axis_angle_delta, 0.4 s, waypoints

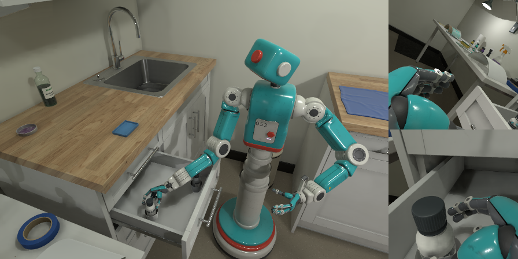R 444 -365 683, 83 -5 -56, -6 -100 0, 47, tips 10 3 82, 15 60 83, 5 60 83, -7 27 43, -14 26 39. L 340 77 792, 10 -99 0, -99 -10 1, 63, tips 10 8 81, 14 -69 82, 3 -70 83, -8 -70 80, -19 -69 68. Camera 924 -5 1451, -77 -28 -58, -35 94 0

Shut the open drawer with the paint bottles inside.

right position: -2.1 2.4 5.8; rotation: -0.89 -0.32 0.33 0.5; gripper: 5.3; thumb: 0.0 -0.3 0.0; index: 0.0 0.3 0.0; middle: 0.0 0.3 0.0; ring: 0.0 0.0 -0.1; little: 0.0 0.0 0.0
left position: 0.0 0.0 0.0; rotation: -0.01 -0.99 -0.11 0.1
